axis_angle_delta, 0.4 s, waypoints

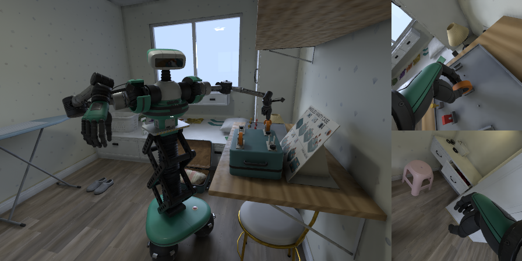R 423 -490 1116, 1 1 -100, 82 -57 0, 42, tips 15 18 125, 21 75 125, 4 76 125, -12 76 122, -28 78 109. L 327 725 943, 0 -1 -100, 51 -86 1, 11, tips 15 -33 124, 23 -59 125, 7 -59 125, -9 -41 58, -21 -41 52. Base. Camera 1103 -626 1336, -75 59 -30, 63 78 -4

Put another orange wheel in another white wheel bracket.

right position: 0.0 0.0 0.0; gripper: 4.2; thumb: 0.0 0.0 -0.1; index: 0.0 0.0 0.0; middle: 0.0 0.0 0.0; ring: 0.0 0.0 0.0; little: 0.0 0.0 0.0
left position: 5.4 -4.0 4.4; rotation: 0.00 0.02 -1.00 7.6; gripper: 0.0; thumb: 0.2 -1.6 -0.5; index: -0.1 0.8 -0.3; middle: -0.1 0.7 -0.4; ring: -0.1 -0.1 -0.1; little: 0.0 0.0 0.0
base: 0.0 0.0 0.0
